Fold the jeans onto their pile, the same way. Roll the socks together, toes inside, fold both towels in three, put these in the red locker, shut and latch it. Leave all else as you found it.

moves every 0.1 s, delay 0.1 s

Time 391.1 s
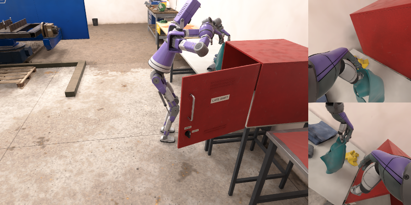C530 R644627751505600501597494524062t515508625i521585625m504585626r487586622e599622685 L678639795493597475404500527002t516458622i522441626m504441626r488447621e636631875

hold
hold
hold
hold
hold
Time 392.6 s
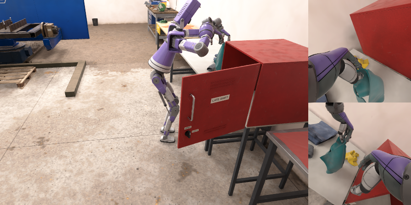C530 R644627751505600501597494524062t515508625i521585625m504585626r487586622e599622685 L678639795493597475404500527002t516458622i522441626m504441626r488447621e636631875

hold
hold
hold
hold
hold
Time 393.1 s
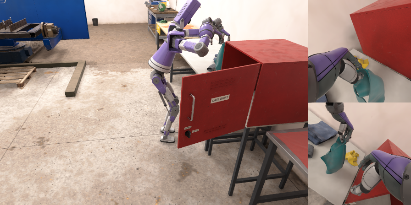C530 R644627751505600501597494524062t515508625i521585625m504585626r487586622e599622685 L678639795493597475404500527002t516458622i522441626m504441626r488447621e636631875

hold
hold
hold
hold
hold
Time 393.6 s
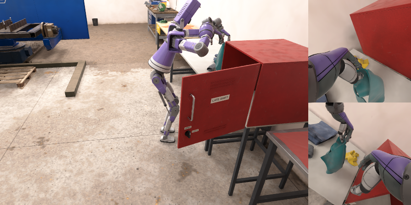C530 R644627751505600501597494524062t515508625i521585625m504585626r487586622e599622685 L678639795493597475404500527002t516458622i522441626m504441626r488447621e636631875

hold
hold
hold
hold
hold
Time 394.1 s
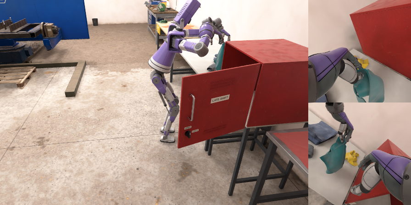C530 R644627751505600501597494524062t515508625i521585625m504585626r487586622e599622685 L678639795493597475404500527002t516458622i522441626m504441626r488447621e636631875

hold
hold
hold
hold
hold
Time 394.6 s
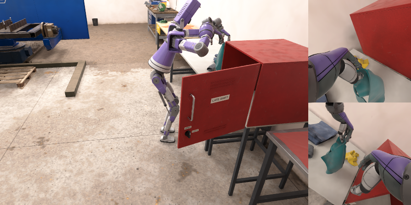C530 R644627751505600501597494524062t515508625i521585625m504585626r487586622e599622685 L678639795493597475404500527002t516458622i522441626m504441626r488447621e636631875

hold
hold
hold
hold
hold
